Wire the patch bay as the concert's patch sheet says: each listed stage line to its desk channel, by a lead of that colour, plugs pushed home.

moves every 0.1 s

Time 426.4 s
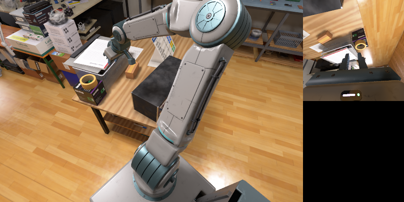C552 R448616405458584535436500423026e532535328 E456552

B477499562
B476498566
B475498570
B473498573
R500500499 B472498575
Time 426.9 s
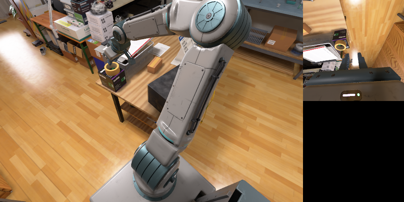C552 R448616405458584535436500423026e532535328 E456552

B471498579
B470498581
B469497583
B469497585
B469497586
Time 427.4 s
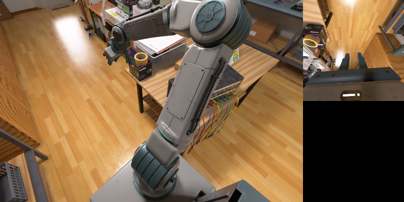C552 R448616405458584535436500423026e531535328 E456552

B468497586
R500500500 B467497587
B467497588
B468497588
B468497587
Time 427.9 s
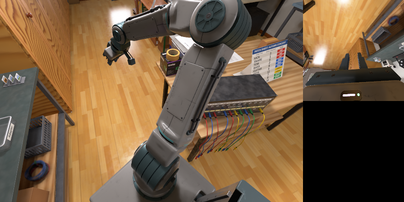C552 R448616405458584535436500423026e531535328 E456552

B468497586
B469497585
B469497584
B470497581
B471497579
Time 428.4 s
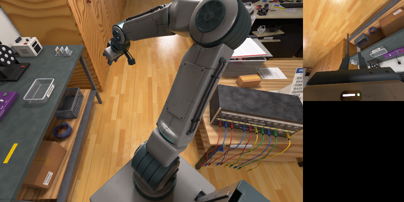C552 R448616405458584535436500423026e531535328 E456552

B472497577
R500500501 B472497574
B474497570
B475498566
B477498562
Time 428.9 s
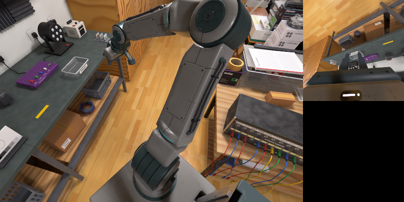C552 R448616405458584535436500423026e531535328 E456552

B478498559
B480498556
B481498551
B483498546
R501500500 B485498541
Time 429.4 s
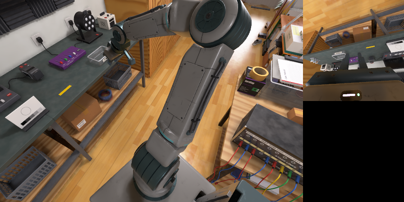C552 R448616405458584535436500423026e531535327 E456552

B487498536
R500500501 B489498531
R500500501 B491498525
B493499520
B495499515
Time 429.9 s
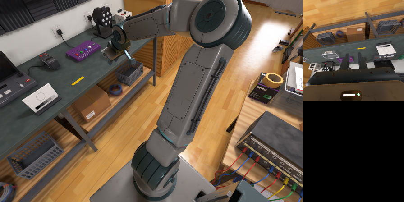C552 R448616405458584535436500423026e531535328 E456552

R501500500 B497499510
hold
B498499500
B496499494
B492499485
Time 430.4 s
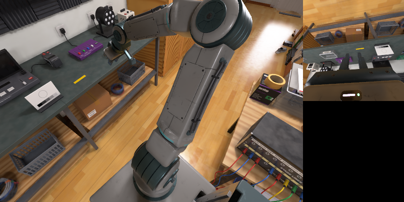C552 R448616405458584535436500423026e532535328 E456552

B489499475
R501500501 B485499466
B482499458
R501500500 B479500451
B476500442
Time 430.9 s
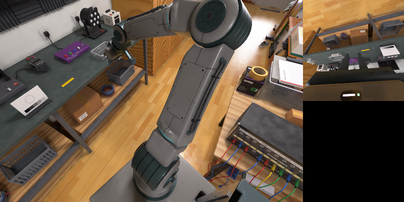C552 R449616405458584535436500423026e534535327 E456552

R501499500 B473501435
B471502428
R501500500500501500500 B468502422
R501500500 B466503419
B463503416
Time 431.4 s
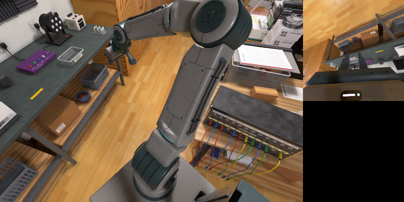C552 R449616405458584535436500424026e532535327 E456552

B461504412
B459505411
B458505408
B457505409
B456506409
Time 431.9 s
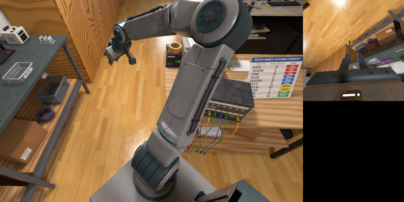C552 R449616405458584535436500424026e532535327 E456552

B456506408
B455506409
B455506412
R500500499 B455506414
B456506416
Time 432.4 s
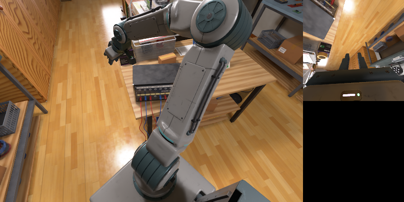C552 R449616405458584535436500424026e535535325 E456552

B456505419
B457505421
B459505423
B461505424
R499500500 B462504429
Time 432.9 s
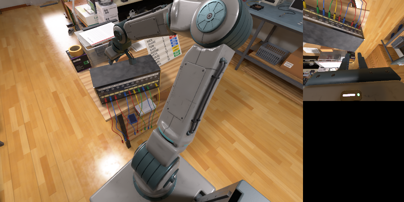C552 R449616405458584535436500424026e532535327 E456552

B464504433
B466504437
B469504442
B471503449
B474503456
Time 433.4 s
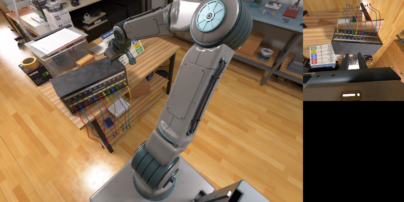C552 R449616405458584535436500424026e532535328 E456552

B476502462
R499500500 B479502467
B482502472
R499500500 B486502476
B489502482
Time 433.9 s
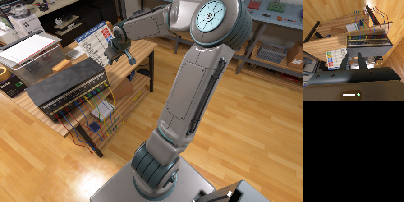C552 R449616405458584535436500424026e531535328 E456552

R498500500 B492501487
B495501492
hold
hold
R500501500500499500500
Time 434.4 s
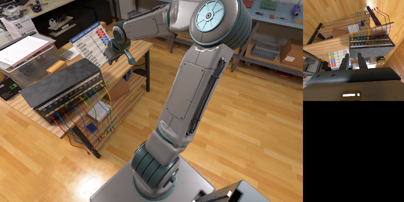C552 R448616405458584535436500424026e531534328 E456552

hold
hold
hold
hold
hold
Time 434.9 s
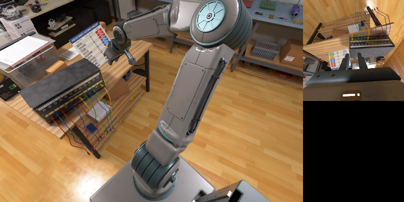C552 R449616405458584535436500423026e532535328 E456552

hold
hold
B500500500
R500502500
R500506500e500506500
R500510500e500512500
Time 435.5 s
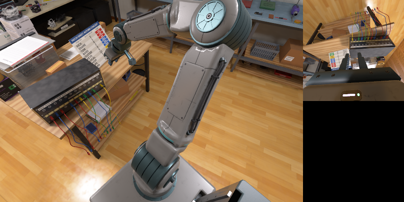C552 R449617405458584535436500423026e532535328 E456552

R500514500e500516499
R500517500e500518500
R500521500e500520500
R500525500e499522501
R500527500e499523501
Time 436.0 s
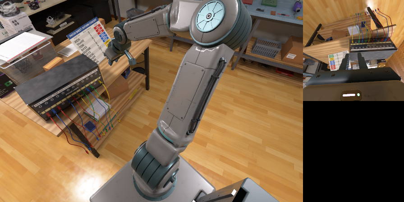C552 R449617405458584535436500423026e532536328 E456552

R499525500e500523501
R500523500e500522501
R500522500e500521500
R500522500e500521500
R500520500e500521499
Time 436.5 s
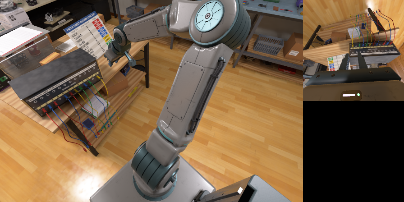C552 R448618405458584535436500423026e531535329 E456552

R500520500e500521499
R500521500e500522500
R500521500e500522500
R500522500e500522500
R500521500e500522500
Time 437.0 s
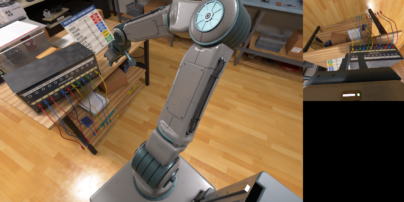C552 R448618405458584535436500423026e531535328 E456552

R500522500e500522500
R500521500e500522500
R500522500e500522500
R500521500e500522500
R500522500e500522500
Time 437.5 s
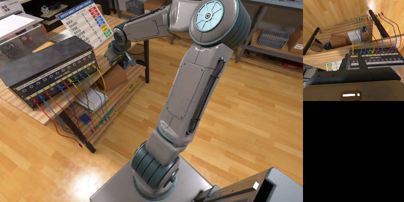C552 R448618405458584535436500423026e531535328 E456552

R500522500e500522500
R500523500e500522500
R500522500e500522500
R500521500e500522500
R500521500e501522500
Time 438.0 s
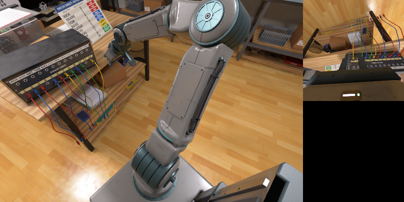C552 R448618405458584535436500423026e531535328 E456552

R500521500e500521500
R500521500e500521500
R500521500e500521500
R500521500e500521500
R500520500e500521499
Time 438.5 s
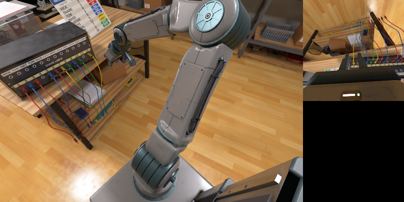C552 R448618405458584535436500423026e531535328 E456552

R500520500e500521499
R500518500e501521499
R500514500e502520498
R500510499e501514499
R500507499e500507499
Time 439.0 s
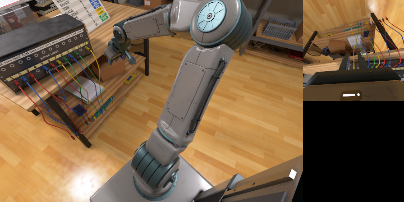C552 R448616405458584535436500423026e532535328 E456552

hold
hold
R500500500
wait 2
E504498
E523491
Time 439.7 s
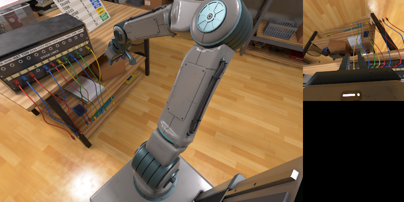C552 R449616405458584535436500423026e532535328 E456552

E554479
E586467
E606459
E605460
E583468
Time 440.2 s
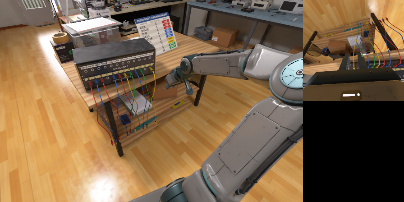C542 R531620406478584550409500460026e571538299 E482542

hold
hold
hold
hold
hold
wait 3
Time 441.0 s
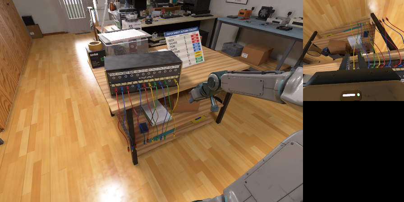C539 R552621400484584552404500471026e579539289 E489539

R501502499499500499500
R501506497497499498500
R502510495495498497500e495497505
R503513492493497497500e490495507
R504516488491497495500e487494508
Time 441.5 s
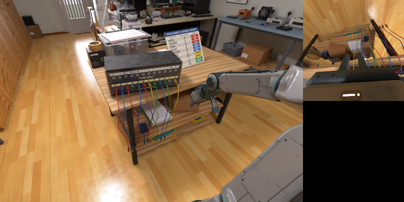C539 R553625397486589544405501468026e577538291 E489539

R505517485489496494500e485494509
R506517482487495494500e482493510
R507516480486494494500e480492511
R507513478486493495500e477491510
R506509476486493496500e475491509
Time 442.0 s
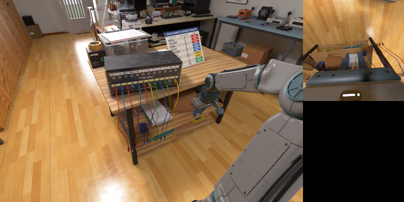C539 R556634387491597521410501457026e567535297 E489539

R504505476486493497500e474492508
R502502479487493499500e474492508
R499499483489494502500e475493508
R496498488492495504500e478495508
R494498494496496506500e480497508
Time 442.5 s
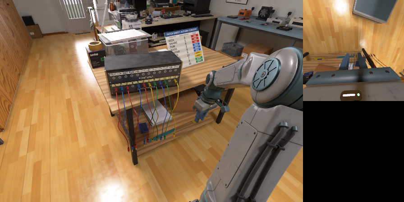C539 R556634377488599501415490448026e554531301 E489539

R493499500499497507500e481498509
R493499505501497507500e482499510
R493497509503498507500e483500510
R494495511505499507500e483500508
R495492513506499506500e483499507
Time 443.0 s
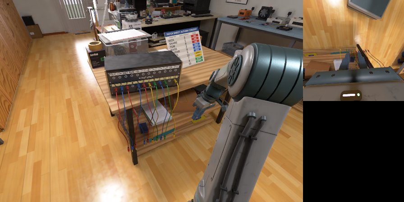C539 R552632381475597505419482444026e545530305 E489539

R496490515507499505500e483499506
R497487517509499505500e483499504
R498485517510499504500e483499502
R498483517511499503500e484499501
R499483517511499502500e486499500
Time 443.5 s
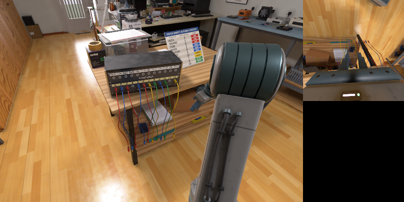C539 R551625390468592521421486440026e536530307 E489539

R500482516510499501500e487499500
R500482515510499501500e488499499
R500482513510499501500e490498499
R501484512509499501500e491499498
R501485510507499500500e493499499
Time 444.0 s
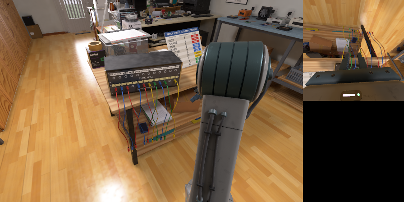C539 R551615398466587536423496437026e530529307 E489539

R501488508506499500500e494499498
R500491505505500500500e496499498
R500495503e497500499
R500497502501500500500
hold
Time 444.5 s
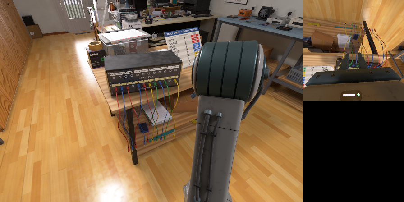C539 R552612400466585541423500436026e528529306 E489539

R500500500
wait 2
R500505501499503501500
R500513502498507504500
R499529505495514509500
R500546508491522515500
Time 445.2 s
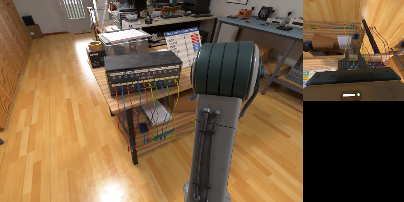C539 R551618401465584541417493445026e528530310 E489539

R500559511488528519500
R500564512487531521500
R499565511485531522500e506533546
R500566511484531522500
R499566512484531522500
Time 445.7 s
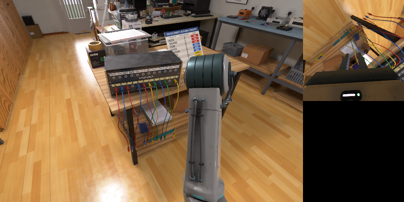C539 R551651407457580542412452501026e531546333 E489539

R499566512483531522500
R499565512482530522500
R499565512482529522500e516551535
R500565512481529522500e517555532
R500565512481529522500e519557527
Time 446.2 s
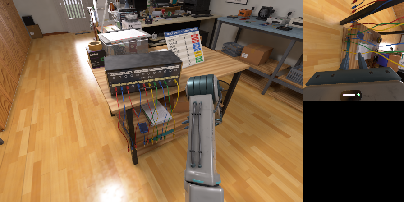C539 R551686413448575542454434560026e540572352 E489539

R499562513481529523500e520557521
R499559514481529523500e519557516
R499556516482529523500
R498553518483530523500
R498550520484530523500
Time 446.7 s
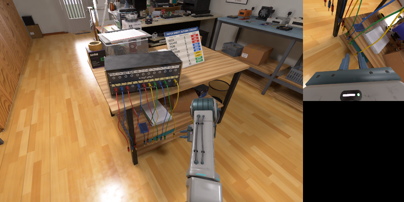C539 R550714419442567546513452587026e551603360 E489539

R498546522486530523500
R498543522487530523500
R498539522489528523500
R499531518492523519500
R500520512495516513500
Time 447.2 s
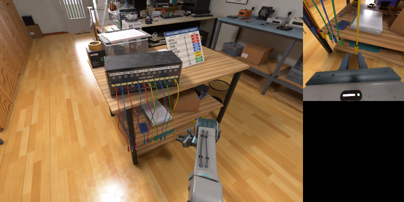C539 R549739430444555562572494570026e558629358 E489539

R500509507497508507500
R500504503499503503500
hold
hold
R500500502500500500514
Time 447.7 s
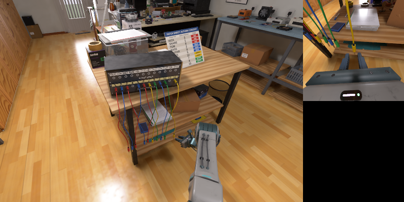C539 R549742432446553565577500564026e559633357 E489539

R499503506
R496505510
R492504513e489511501
R489501515501500499500
R488500513
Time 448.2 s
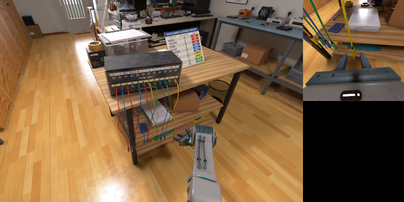C539 R546744438446553565577500564040e555638357 E489539

R491499511
R493500508
R496500505500500500460
hold
hold
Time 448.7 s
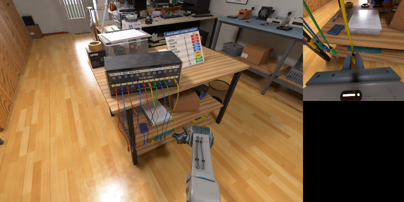C539 R543744441446553565577499564013e553640358 E489539

R500500500
R501500500
R508496499501499498500
R518491497503497494500
R534483495506494489500
R546475492508491485500
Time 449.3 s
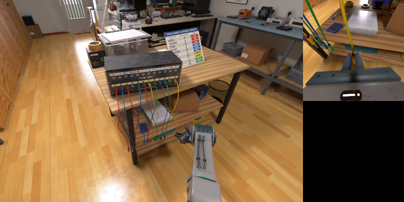C539 R550740440448555565573490567013e556636358 E489539

R549464483508488480500
R542456475507485477500e504441504
R529448469505483476500
R516443467503481476500
R507436475504480477500
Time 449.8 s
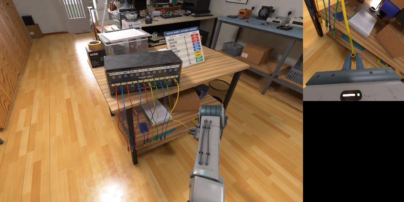C539 R569715427455567559542457580013e558603358 E489539

R503433485505480479500e476433492
R501431492506480481500e475440489
R500429496506480483500e476445485
R499429498506480483500e477449482
R499429498506480483500e478452479
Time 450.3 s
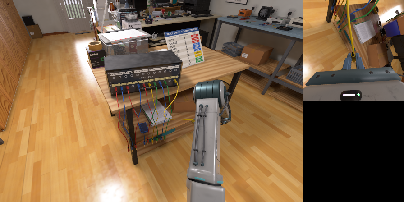C539 R571680422460576552495442581013e546573351 E489539

R499429498506479484500e480456477
R499429498506479484500e482461476
R499429498506479484500e483464475
R498429498506479485500e485468474
R495429501506480485500e486471474
